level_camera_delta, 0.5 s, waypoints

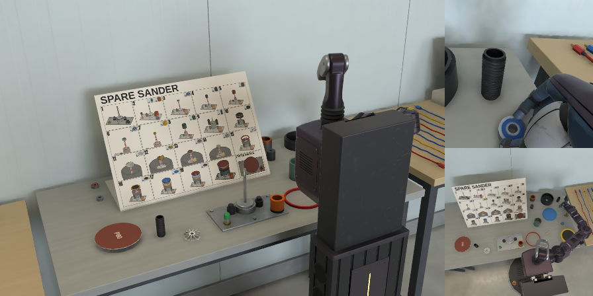R 461 938 2046, -45 89 13, 27 0 96, 15, tips 13 19 104, 13 56 105, 5 36 60, -8 33 53, -17 33 48. Base. Camera 952, -1 42 91, 100 4 0

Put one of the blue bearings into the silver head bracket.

R458451451500480500486t501515496i502487496m500500495r500500497l500500497 B500500500
